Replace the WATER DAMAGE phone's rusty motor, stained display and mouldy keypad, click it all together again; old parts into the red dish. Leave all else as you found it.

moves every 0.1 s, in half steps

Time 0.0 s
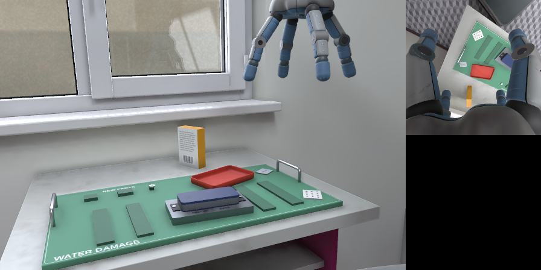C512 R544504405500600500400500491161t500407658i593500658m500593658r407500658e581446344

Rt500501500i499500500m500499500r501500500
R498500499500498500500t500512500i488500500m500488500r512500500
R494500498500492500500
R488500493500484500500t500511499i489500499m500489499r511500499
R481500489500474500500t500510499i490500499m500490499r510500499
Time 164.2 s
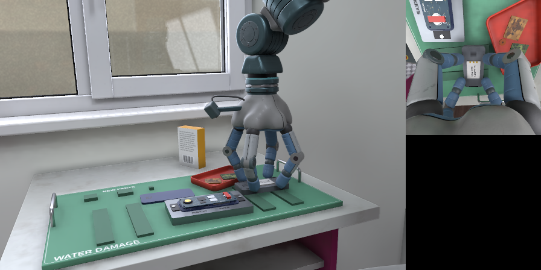C512 R527553404500600500549501587054t500464657i536500658m500537657r463500658e568451358

Ri495500500r505500500
Rt500505500i495500500m500495500r506500500
Rt500501500i494500500m500495500r506500500
Ri499500500m500498500r506500500
Rt500503498i495500498m500496498r505500498
Rt500504499m500495498
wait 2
R502492501
R502480501
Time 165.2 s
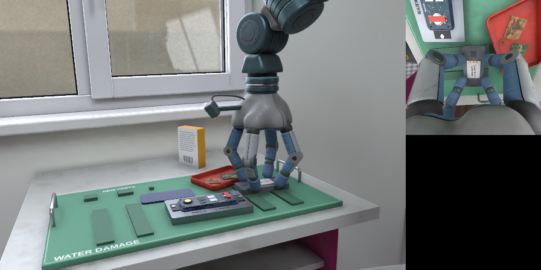C512 R527553404500600499549501587050t500466658i535500658m500535658r466500658e568451357

R500468500
R494464498
R477470483
R456480466
R439488450
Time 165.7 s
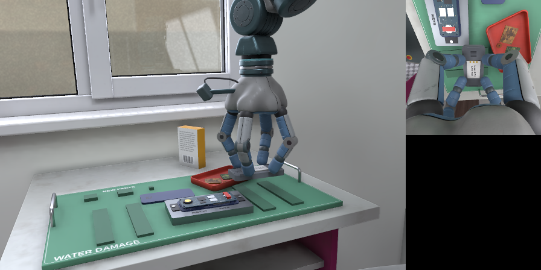C512 R522545400499600500549501587050t500466658i535500658m500535658r466500658e568449354

R429494441
R426498440
R430500446
R444506454
R457512464
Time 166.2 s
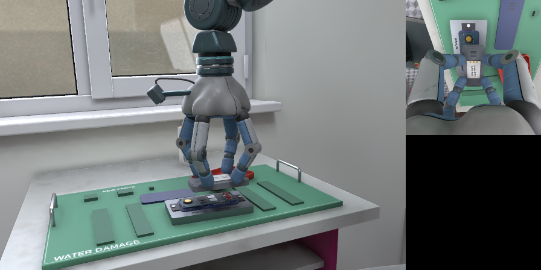C512 R504545386500600500549500587050t500466658i535500658m500535658r466500658e560449352

R474514480
R490514493
R498510499
hold
hold
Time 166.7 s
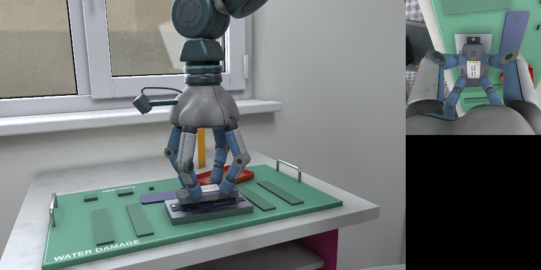C512 R500547383500600500549501587050t500466658i535500658m500535658r466500658e557449353

hold
R502504501
R503508499
R501510498
R500510500
R499508502
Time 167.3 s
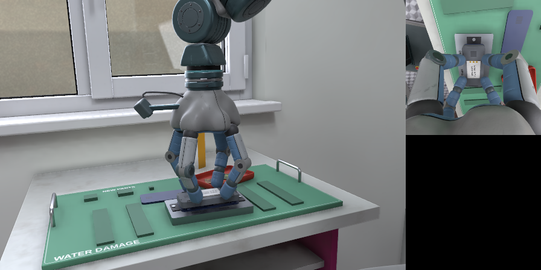C512 R500549383500600500549501587050t500466658i535500658m500535658r466500658e556450353

R500506500
hold
hold
R500502500
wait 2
R500506500
R500510500
R500514500
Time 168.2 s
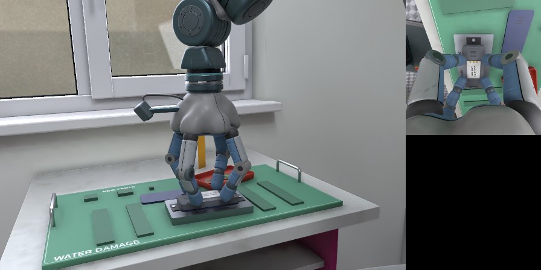C512 R500550383499600500549501587050t500466658i535500658m500535658r466500658e556450353

R500520500
R500524500
R500526500
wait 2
R500518500
R500510500
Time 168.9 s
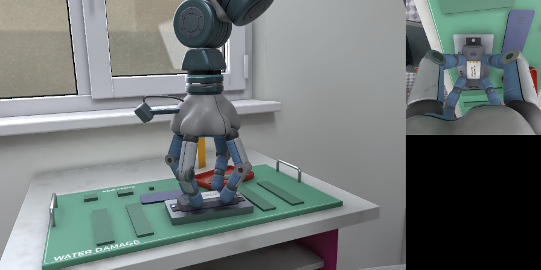C512 R500551383499600500549501587050t500466658i535500658m500535657r466500657e556450353

R500504500
R500498500
R500496500
R500496500
R500496500
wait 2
Rt500503499i495500499m500496499r504500499
Rt500500499i499500499m500499499r501500499
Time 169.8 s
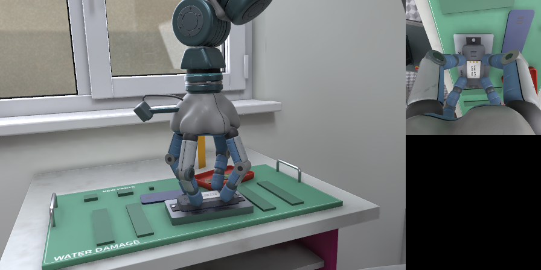C512 R500550383500600500549501587050t500466658i535500658m500535658r466500658e556450353

Rt500496499i502500499m500502499r496500499
Rt500495500i504500500m500504500r495500500
Ri504500500m500504500r495500500
Rt500498500
Rm500501500r499500500
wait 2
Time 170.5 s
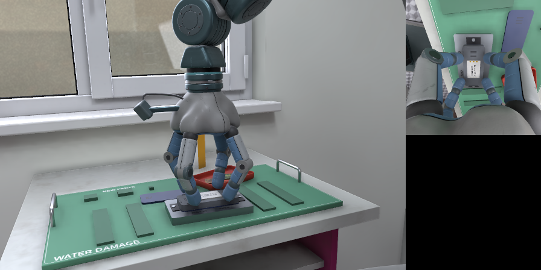C512 R500550383499600500549501587059t500461657i539500658m500539657r461500657e556450353

R500490500
R500478500i498500500m500499500r502500500
R500468500t500501500i499500500r501500500
R497466503
R476482520
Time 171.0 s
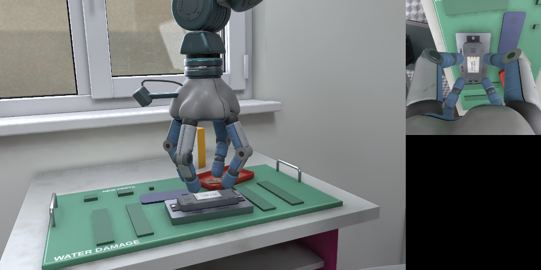C512 R500544383499600500549501587058t500462657i538500658m500538657r462500657e558449352

R452502540e454522530
R437520556
R435528559
R442532549
R458532536
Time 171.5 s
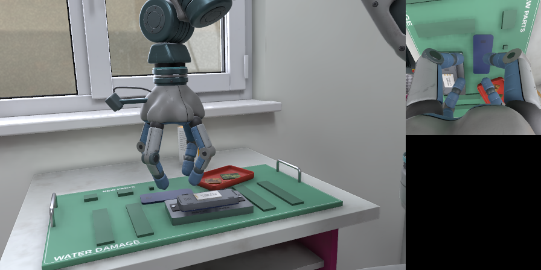C512 R485549396500600499549501587057t500462657i538500658m500538657r462500657e542456362

R477526523
R489522510
hold
hold
hold
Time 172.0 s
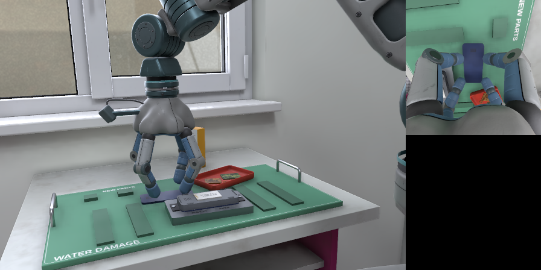C512 R482553399500600499549501587057t500462657i538500658m500538657r462500657e538459364

R498504499
R498508499
R498510499
R498508499
R500508500
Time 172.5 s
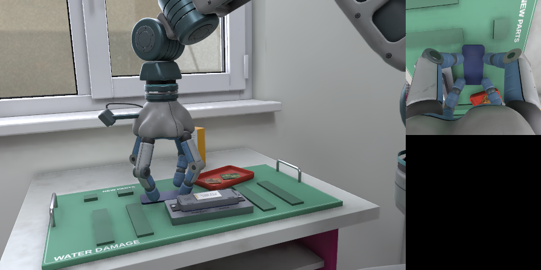C512 R482555399500600500549501587057t500462657i538500658m500538657r462500657e537459365

R500508500
hold
hold
Rt500504500i495500500m500495500r505500500
hold
Rt500504500i495500500m500495500r505500500
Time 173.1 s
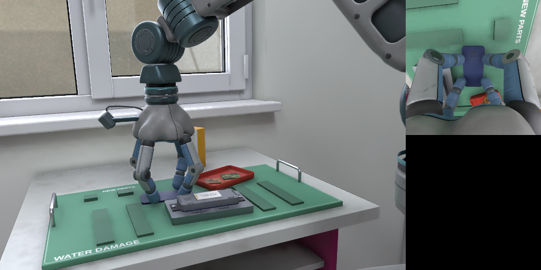C512 R481556399500600500549501587052t500465657i535500658m500535657r465500658e537459365

Rt500504500i495500500m500495500r505500500
Rt500501499i498500499m500498499r502500499
Rt500502499i496500498m500497498r504500498
hold
Ri496500499r504500499
Rm500496499
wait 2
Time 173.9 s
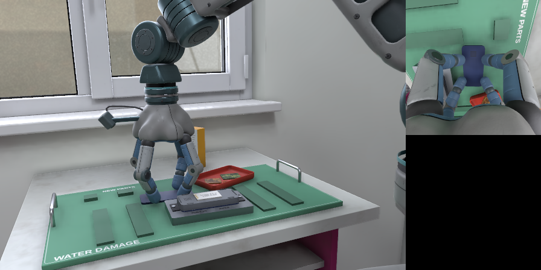C512 R482556399500600500549501587051t500465657i535500658m500535657r465500658e537459365

Rt500503499i494500498m500495499r506500498
Rm500494499
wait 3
Rm500495498r505500498
Rt500501500i498500499m500498499r502500499
Rt500497500i502500500m500502500r498500500
Ri504500500m500504500r496500500
Rt500496500
Rt500498500
R500498500i501500500m500501500r499500500
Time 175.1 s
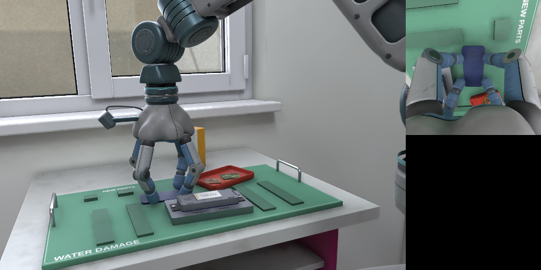C512 R482556399500600500549501587058t500461657i538500658m500538657r462500657e537459365

hold
hold
hold
R501496498
R501490498
R500488500
